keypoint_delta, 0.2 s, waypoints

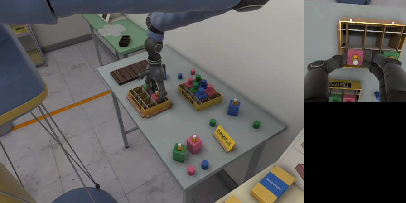R -34 681 853, -2 100 2, -48 -3 88, 40, tips 0 -31 176, 15 31 178, -15 31 178. Base. Camera 748, -5 65 76, 100 8 0

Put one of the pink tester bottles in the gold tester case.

R500500500504499493497499507t500495500i500505500m500505500 B500500500
